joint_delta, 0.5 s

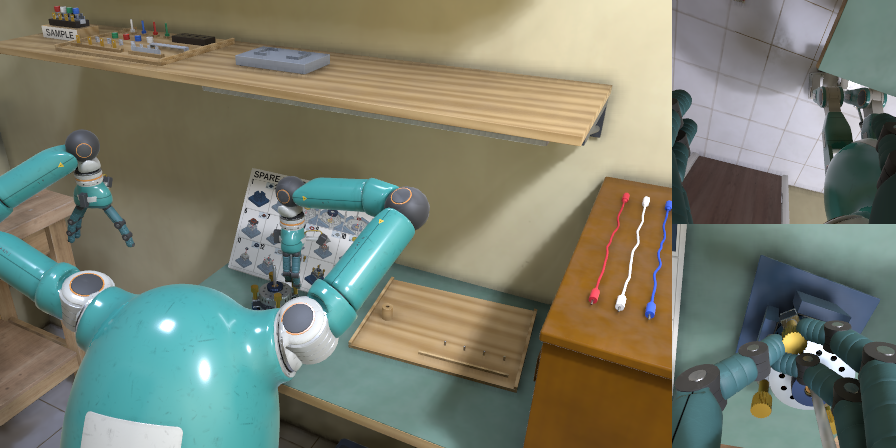R joints 145 65 -96 115 -60 82 69, 416 -109 980, -4 -1 -100, -99 -10 4, 0, tips 0 -7 144, 12 17 146, -12 -4 141. L joints 124 109 -54 122 -51 115 -37, 320 341 1095, 0 0 -100, 0 -100 0, 126, tips 0 75 145, 12 -74 147, -12 -74 147. Torso joints 377. Camera -834 -500 1815, 86 20 -46, 22 -98 0

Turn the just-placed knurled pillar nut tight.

R500501500501500499502506t500494500i500504500m500506501
